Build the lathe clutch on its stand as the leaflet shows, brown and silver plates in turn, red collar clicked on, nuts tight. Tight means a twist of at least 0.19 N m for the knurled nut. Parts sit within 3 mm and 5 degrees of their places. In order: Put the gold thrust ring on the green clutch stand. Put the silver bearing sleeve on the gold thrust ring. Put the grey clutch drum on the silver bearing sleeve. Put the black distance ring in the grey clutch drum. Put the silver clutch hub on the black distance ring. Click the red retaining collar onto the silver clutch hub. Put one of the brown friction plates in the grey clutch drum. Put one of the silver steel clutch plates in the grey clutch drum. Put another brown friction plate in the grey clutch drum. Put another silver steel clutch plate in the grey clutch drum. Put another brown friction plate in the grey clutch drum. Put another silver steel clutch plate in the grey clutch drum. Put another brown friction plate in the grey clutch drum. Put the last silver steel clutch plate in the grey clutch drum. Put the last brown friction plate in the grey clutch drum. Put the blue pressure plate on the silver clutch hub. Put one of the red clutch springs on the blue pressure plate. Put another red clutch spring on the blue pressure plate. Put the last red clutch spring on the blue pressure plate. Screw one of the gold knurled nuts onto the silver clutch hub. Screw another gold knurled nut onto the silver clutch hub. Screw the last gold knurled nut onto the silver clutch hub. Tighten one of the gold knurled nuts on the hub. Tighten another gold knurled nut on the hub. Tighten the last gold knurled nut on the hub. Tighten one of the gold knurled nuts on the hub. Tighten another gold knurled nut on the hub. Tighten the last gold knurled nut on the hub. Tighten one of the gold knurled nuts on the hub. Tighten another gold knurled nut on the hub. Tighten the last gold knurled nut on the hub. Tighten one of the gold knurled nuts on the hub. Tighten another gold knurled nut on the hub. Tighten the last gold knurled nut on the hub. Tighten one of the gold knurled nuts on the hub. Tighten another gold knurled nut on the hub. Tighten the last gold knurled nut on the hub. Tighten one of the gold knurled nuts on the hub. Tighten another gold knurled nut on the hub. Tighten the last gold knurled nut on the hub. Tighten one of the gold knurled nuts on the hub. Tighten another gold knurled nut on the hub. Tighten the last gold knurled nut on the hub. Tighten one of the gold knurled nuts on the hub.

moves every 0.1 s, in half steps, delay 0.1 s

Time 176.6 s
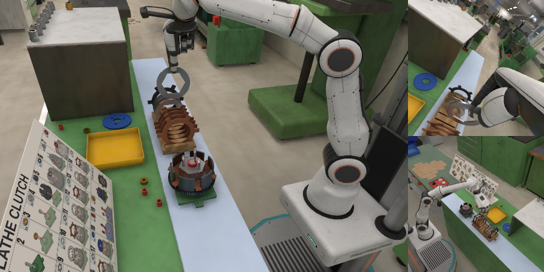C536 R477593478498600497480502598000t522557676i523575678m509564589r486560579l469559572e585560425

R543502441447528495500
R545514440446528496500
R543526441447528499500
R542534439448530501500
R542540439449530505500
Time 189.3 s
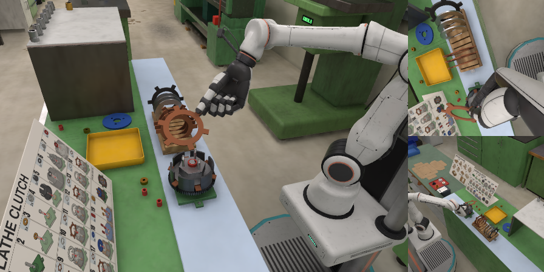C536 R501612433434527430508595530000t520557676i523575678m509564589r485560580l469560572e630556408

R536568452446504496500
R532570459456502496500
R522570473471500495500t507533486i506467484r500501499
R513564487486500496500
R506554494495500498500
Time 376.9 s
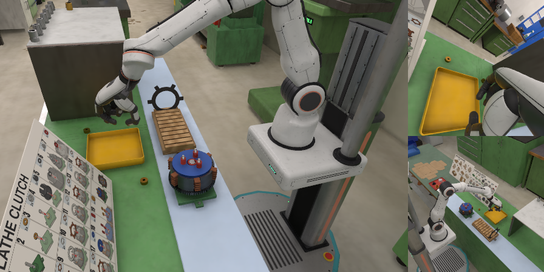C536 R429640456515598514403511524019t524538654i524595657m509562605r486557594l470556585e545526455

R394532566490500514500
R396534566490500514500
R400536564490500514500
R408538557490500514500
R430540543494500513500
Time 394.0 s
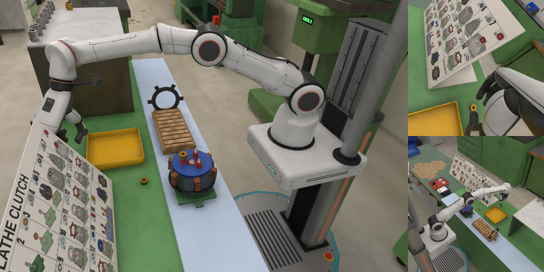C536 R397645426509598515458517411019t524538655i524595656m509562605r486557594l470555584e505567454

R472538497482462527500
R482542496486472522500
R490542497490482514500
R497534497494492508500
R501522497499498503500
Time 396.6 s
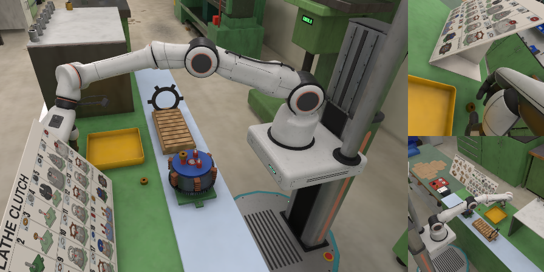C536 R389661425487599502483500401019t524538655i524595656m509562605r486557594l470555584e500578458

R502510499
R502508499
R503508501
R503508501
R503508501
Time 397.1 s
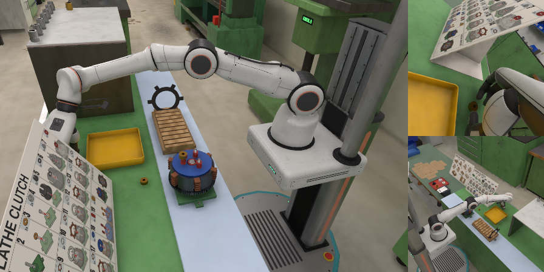C536 R389664425487599502483500401019t524538655i524595656m509562605r486557594l470555584e500579458

R502508499
R502508499
R503510501
R503498501
hold
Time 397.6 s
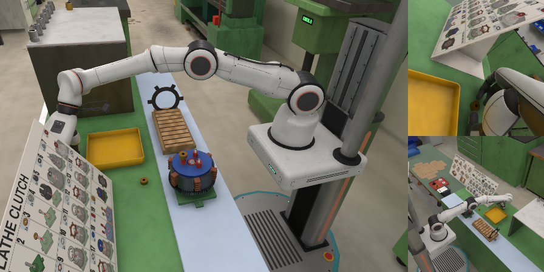C536 R389666425486599502483499401018t524538655i524595655m509562605r486557594l470555584e499580458

hold
Ri500500501
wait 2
Rt500505500i500496500
Ri500495500
hold
Ri501495500
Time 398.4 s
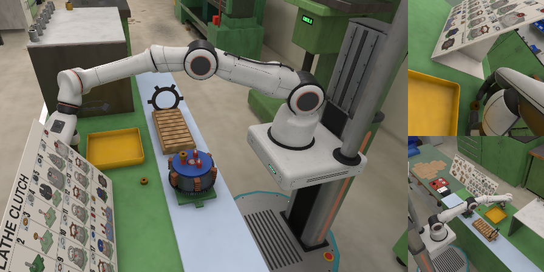C536 R389666425486599502483500401014t524542655i524592656m509562605r486557594l470555584e499580458

Rt501501500i501495500
Rt500502500
Rt500503500i500496501
Rt500500499i500499500
Rt501502499i500498499m500500497r500500497l500501498
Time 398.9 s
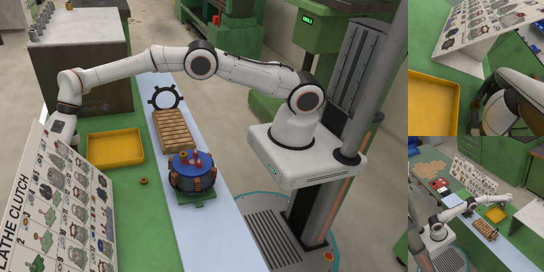C536 R389665425487599502483500401009t524544655i525587657m509562605r486557594l470555584e499580458

Rt501503498i501497498m500499495r500500496l501501496
Rt501505499i501495499r500500496
Rm500500495r500500496l501501496
Rt500504499i500496499m500500495r500500496l501501497
Rm500500496r500501496l500501497
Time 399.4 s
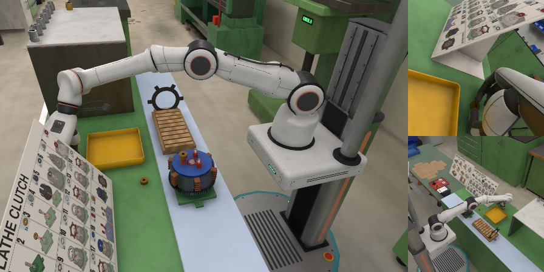C536 R389666425486599502483500401008t525544655i526586656m509561599r486557588l470557579e499580458

Rm500500496r500501496l500501497
R502496499m500500496r500501496l500501497
hold
R503490501m500501496r499501496l500501497
R503478501
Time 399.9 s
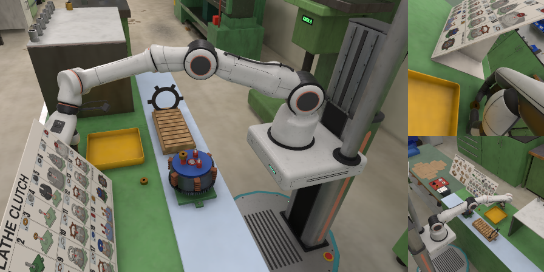C536 R389665425487599502483500401008t524544655i525586656m509561592r486558583l470558575e499580458

R507466502500502500500
R516458503503508497500m500502499r500502499l500500499
R529452505507518491500
R548448509513528487500
R566450513516536484500
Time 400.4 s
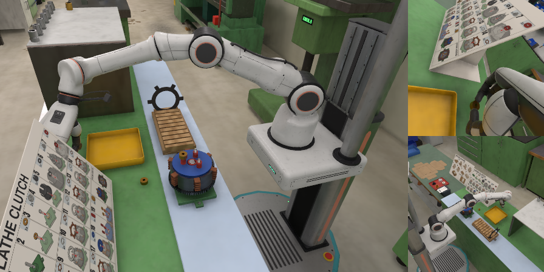C536 R394656426491599507473504404009t524544655i525586656m509564589r486560580l469559572e503570458

R577450514516544484500
R579454515516546484500
R582456512516546486500
R581460508515544488500
R581462502514540491500
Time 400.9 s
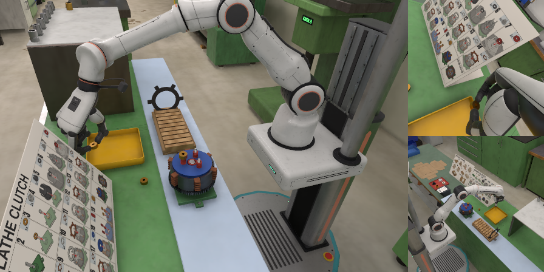C536 R416644430511597520438522425009t524544655i525586656m509564589r486560580l469559572e521544455

R578466498513538494500
R576470493511538496500
R576472486511536496500
R577474484510536499500
R573478485509534501500
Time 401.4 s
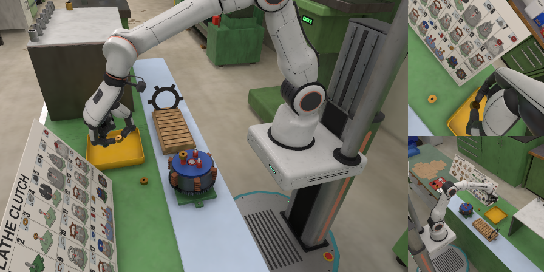C536 R438636429522595522416530455009t524544655i525586656m509564589r486560580l469559572e542528452

R575480485507534502500
R573482483508534504500
R573482483506534504500
R573482485506532506500
R573484485505532509500
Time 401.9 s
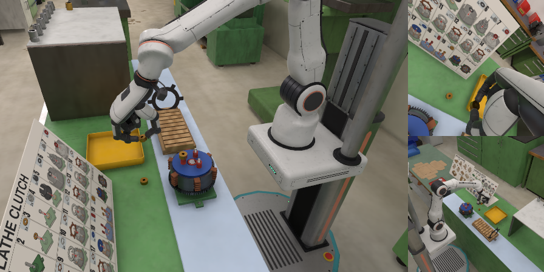C536 R458631424524595518405527487009t524544655i525586656m509564589r486560580l469559572e561520452

R575484485505534509500
R576484486505534509500
R578486486504534511500
R580486485503536514500
R582486486503536516500
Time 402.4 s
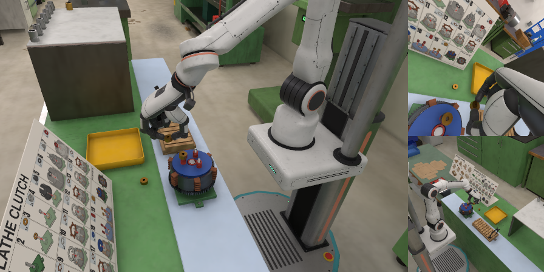C536 R479627420517597514403514520009t524544655i525586656m509564589r486560580l469559572e580517457

R580490487503536516500
R572500488503532514500
R552510491501524508500
R533518493501514504500
R516518497500506500500
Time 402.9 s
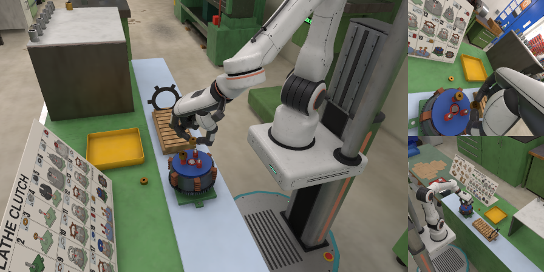C536 R496627417506599511412500547009t524544655i525586656m509564589r486560580l469559572e589517464

R504514501
R501508502
hold
hold
hold
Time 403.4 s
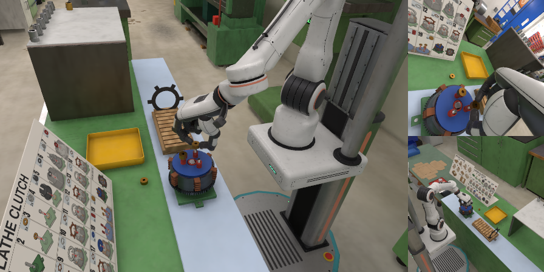C536 R498630416506599511412500548009t524544655i525586656m509564589r486560580l469559572e588517463

hold
hold
R498500501
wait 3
R501504504494500506500
R501510504489500510500
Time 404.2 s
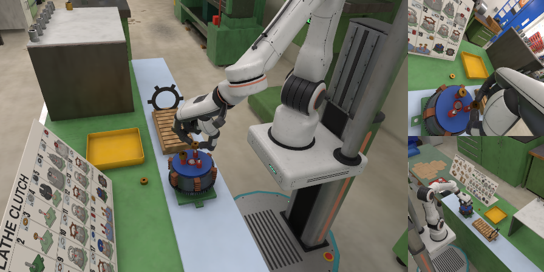C536 R497630416506599511412500548009t524544655i525586656m509564589r486560580l469559572e588517463

R501512504492500507500
R499510503
R500506500
R502502499
R503502503
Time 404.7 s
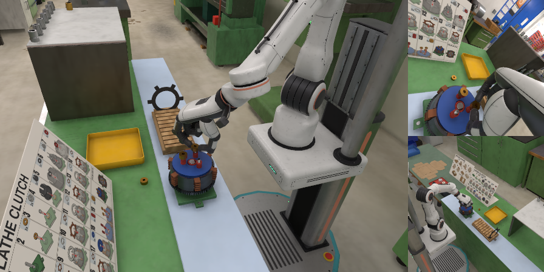C536 R497633416502600506412498548009t524545654i525586656m509564589r486560580l469559572e590517464

hold
R501504504
R499504504
R499504503
R497504499
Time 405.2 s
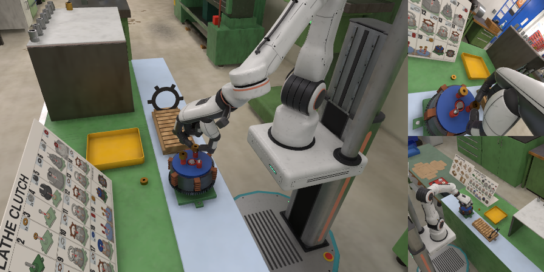C536 R497633417502600506412498548009t524545654i525586656m509564589r486560580l469559572e590517465

R499502498
R500500500
R501500502
hold
Rt500504499i501495498r499501499
hold
Rt500503499i501496498
Rt500501500i500499500r501500500
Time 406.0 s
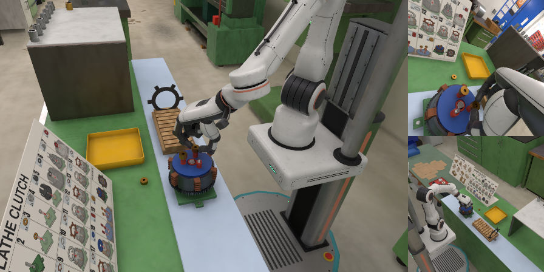C536 R497634416502600506412498548010t524544655i525586657m509564589r486561580l469559572e589517464

R500500500t500499500i500501500
Rt500499500i500502500
Rt500498500i500502500
Rt500497500i499502500
Rt500495500i499506500m500499502r499499502l500499502
Rt500497500m500499508
Rm500497511r500497508l501497507
Rm500498510r500498506l501499504
Rm500500507l501498508
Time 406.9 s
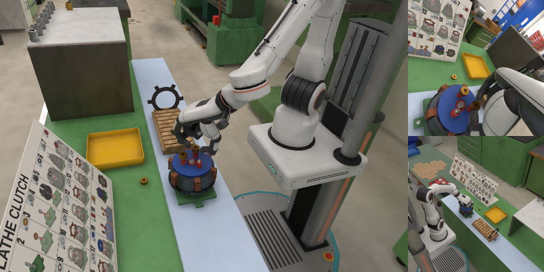C536 R497634416502600506412498548018t524539655i524593657m509562597r486559583l469557575e589517464

Rm500501505r500500503
Rl501499505
Rr500500503
Rr500500503
Rr500500503
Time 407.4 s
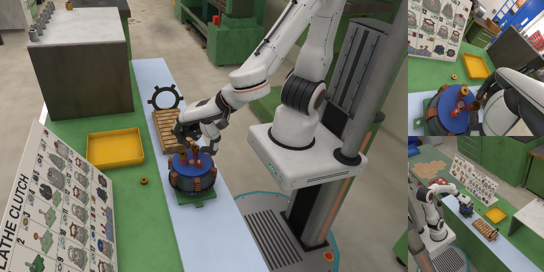C536 R497634416502600506412498548018t524539655i524594657m509562605r486558590l470555584e589517464

R501492502
R498484501500502500500t500499500i500501500r500499502
R485472501498508501500
R470466500497516499500
R446468497497530497500
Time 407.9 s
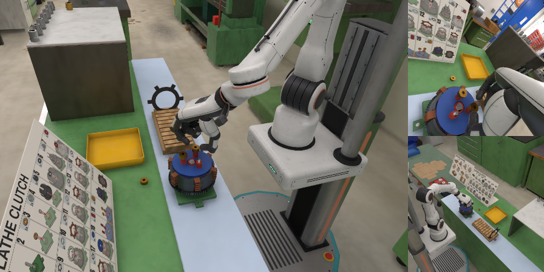C536 R496631416501600506414498550019t524538655i524595657m509562605r486557594l470555584e589517464

R425478496495542498500
R411502495495552498500
R411524495497556499500
R415550493499556503500
R424570495500554506500
